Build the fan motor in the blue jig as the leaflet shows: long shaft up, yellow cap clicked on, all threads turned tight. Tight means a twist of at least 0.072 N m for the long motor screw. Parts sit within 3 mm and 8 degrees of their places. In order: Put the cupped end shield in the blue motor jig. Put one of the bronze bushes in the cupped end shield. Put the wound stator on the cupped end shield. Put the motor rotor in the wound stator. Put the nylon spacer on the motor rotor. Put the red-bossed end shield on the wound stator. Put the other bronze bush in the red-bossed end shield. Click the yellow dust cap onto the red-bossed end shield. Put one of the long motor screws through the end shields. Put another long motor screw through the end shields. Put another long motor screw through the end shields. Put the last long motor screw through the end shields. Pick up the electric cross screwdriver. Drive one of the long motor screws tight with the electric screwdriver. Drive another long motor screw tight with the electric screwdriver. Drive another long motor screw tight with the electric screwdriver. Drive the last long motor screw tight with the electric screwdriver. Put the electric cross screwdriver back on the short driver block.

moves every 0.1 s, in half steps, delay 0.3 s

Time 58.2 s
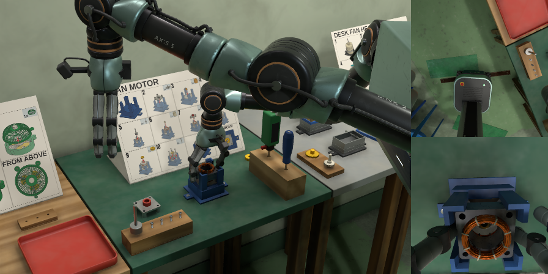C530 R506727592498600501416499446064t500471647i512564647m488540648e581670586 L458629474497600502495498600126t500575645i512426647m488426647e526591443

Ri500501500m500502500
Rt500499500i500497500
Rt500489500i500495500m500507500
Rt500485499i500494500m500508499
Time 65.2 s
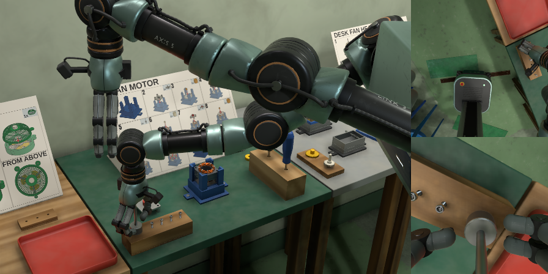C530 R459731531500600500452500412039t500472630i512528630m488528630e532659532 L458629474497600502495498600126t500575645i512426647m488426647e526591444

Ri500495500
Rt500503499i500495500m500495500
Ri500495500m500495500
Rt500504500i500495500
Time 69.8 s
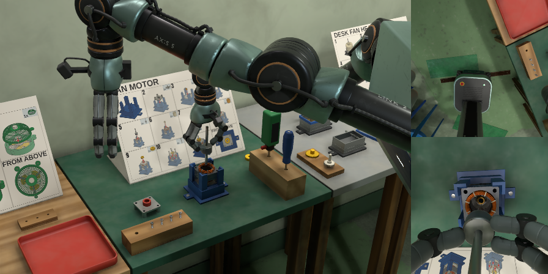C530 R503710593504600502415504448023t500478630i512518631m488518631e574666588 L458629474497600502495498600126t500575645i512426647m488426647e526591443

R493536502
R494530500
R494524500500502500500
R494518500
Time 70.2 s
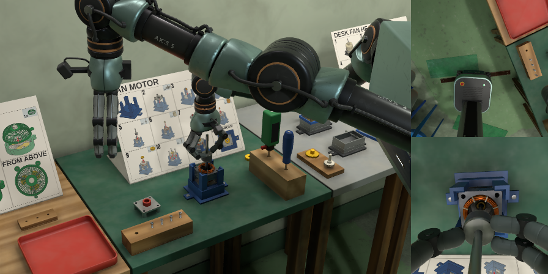C530 R503716593504600502415504448023t500478630i512518631m488518631e575669586 L458629474497600502495498600126t500575645i512426647m488426647e526591443

hold
R494506500
hold
hold
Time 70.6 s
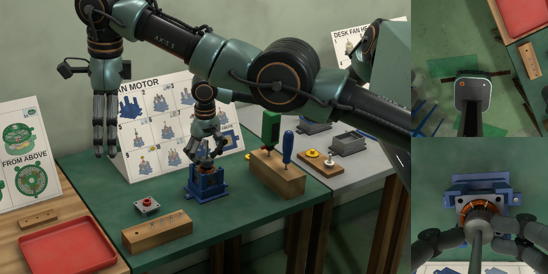C530 R503719593504600501415504448023t500478630i512518631m488518631e575669585 L458629474497600502495498600126t500575645i512426647m488426647e526591443

R494514500
R494524500
R494526500
R493520502
R493514502
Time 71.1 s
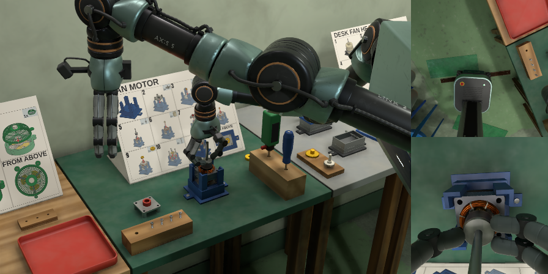C530 R503722592504600501415504448023t500478630i512518631m488518631e575670584 L458629474497600502495498600126t500575645i512426647m488426647e526591443

hold
hold
R494502500
hold
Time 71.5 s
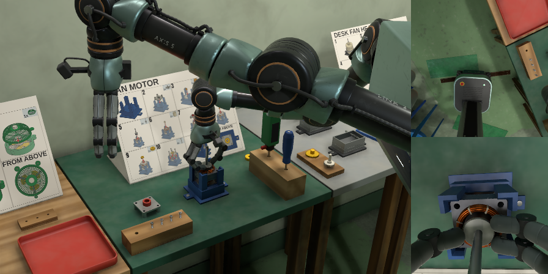C530 R503724593504600502415504448023t500478630i512518631m488518631e575671583 L458629474497600502495498600126t500575645i512426647m488426647e526591443

hold
hold
hold
R493502502500500500500
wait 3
Rt500507497i500495498m500494497
Rt500501500i500499500m500499500
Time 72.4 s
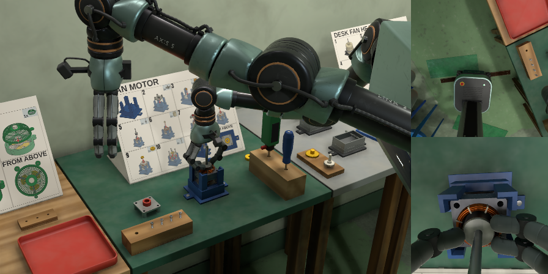C530 R503724593504600501415504448023t500478630i512518631m488518631e575671583 L458629474497600502495498600126t500575645i512426647m488426647e526591443

Rt500498500i500502500m500502500
Rt500497500i500503500m500503500
Rt500495500i500506500m500506500
Rt500495500i500507500m500507500
Rt500497500
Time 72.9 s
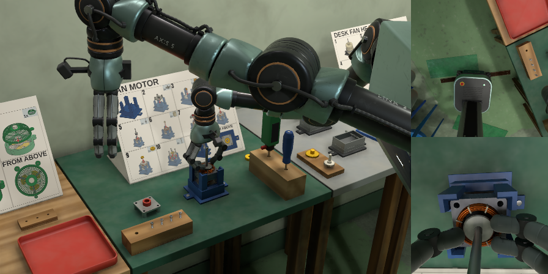C530 R503724593504600501415504448025t500476630i512519631m488519631e575671583 L458629474497600502495498600126t500575645i512426647m488426647e526591443

hold
hold
hold
Rt500501500
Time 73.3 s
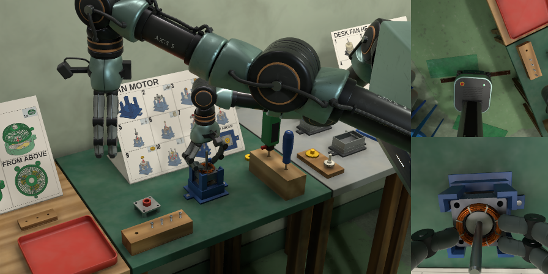C530 R503724593504600501415504448037t500472630i512526631m488526631e575671583 L458629474497600502495498600126t500575645i512426647m488426647e526591443

hold
R494502500
R494500500
R496498502
R496496502
R494486500
R493472502
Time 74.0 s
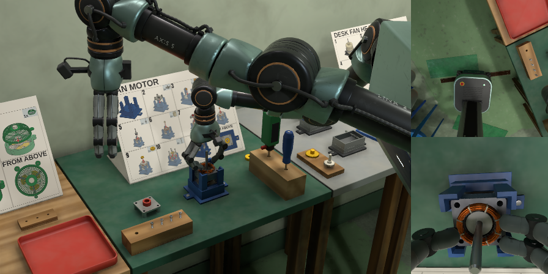C530 R503723593504600501415504448036t500473630i512526631m488526631e575671584 L458629474497600502495498600126t500575645i512426647m488426647e526591443

R492456501
R492440501
R490438502
R492452501
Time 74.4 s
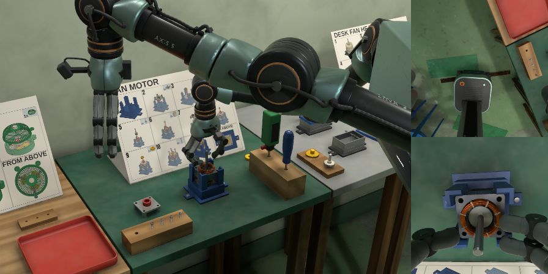C530 R503717593504600501415504448036t500473630i512526631m488526631e575669586 L458629474497600502495498600126t500575645i512426647m488426647e526591443

R492474501
R492490501
hold
hold
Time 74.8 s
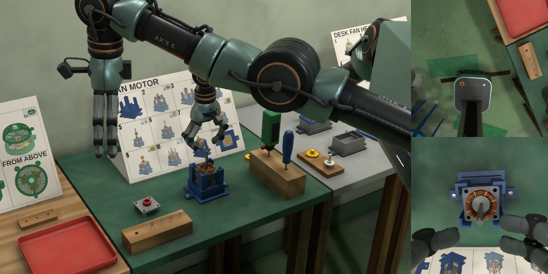C530 R503706593504600501415504448036t500473630i512526631m488526631e574665590 L458629474497600502495498600126t500575645i512426647m488426647e526591443

hold
B499497501
B495489505
B489477509
B483465513
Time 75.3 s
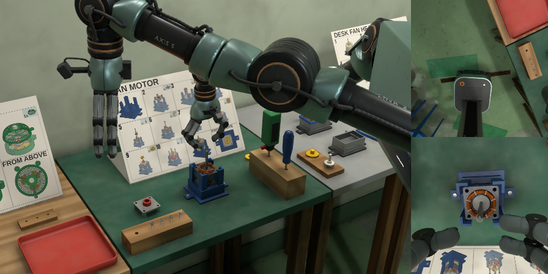C530 R503705593504600501415504448036t500473630i512526631m488526631e574665590 L458629474497600502495498600126t500575645i512426647m488426647e526591444

B478454517
L461496527 B475447522
L445498519500500500500 B474441525
R481508510502502501500 L443494515 B477440526
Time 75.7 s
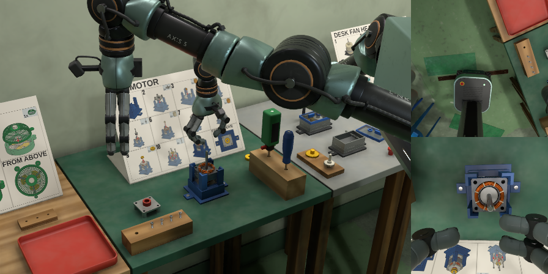C530 R506705601504600502417504445036t500473630i512526631m488526631e575665601 L467628480497600502492497600126t500575645i512426647m488426647e533592454

B476441527
R509488486 B475444524
L520482470502500501500 B478451519
R526480485502498501500 L537484481500500500500e503506518 B485463513
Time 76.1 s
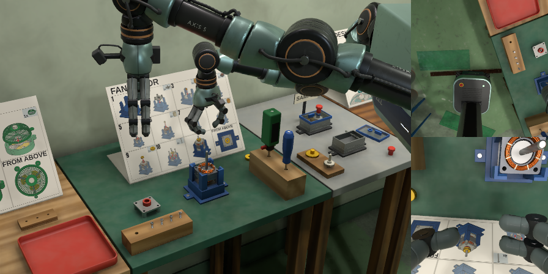C530 R502709623504600501420504440036t500473630i512526631m488526631e578664624 L468630501497600501485499599126t500575645i512426647m488426647e545591473

R514498502 L539524504496502489500e493550518 B488472511
R500508516 L517510523497502495500 B491481508
L502496520
hold
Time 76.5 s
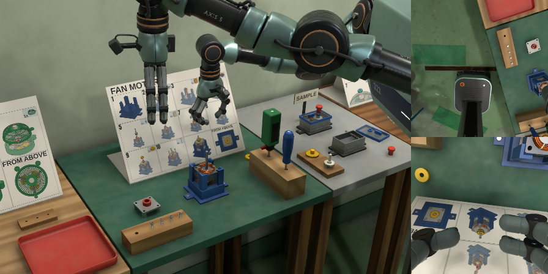C530 R507706631503600503424504435036t500473630i512526631m488526631e581661644 L479631506501600501480499598126t500575645i512426647m488426647e552593488

R507490485
hold
hold
hold
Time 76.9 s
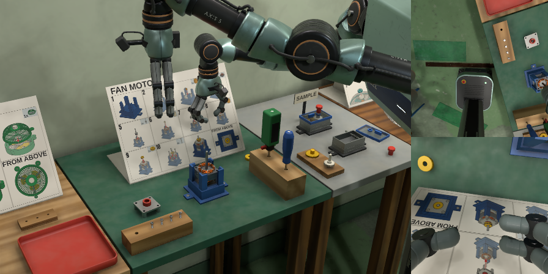C530 R506707633504600502424504435036t500473630i512526631m488526631e581661647 L478629509500600500480500598126t500575645i512426647m488426647e552597491

hold
hold
hold
hold
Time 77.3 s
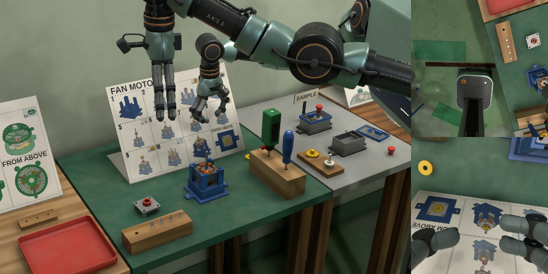C530 R506706633504600502424504435036t500473630i512526631m488526631e581661647 L479629509499600500480499598126t500575645i512426647m488426647e553597491

R517502504503496500500t500502500i500498500m500498500 L508498494
R536510520506492500500t500505500i500495500m500495500
R556522537511488499500i500495500m500495500
R572528545515484494500t500504500i500496500m500496500
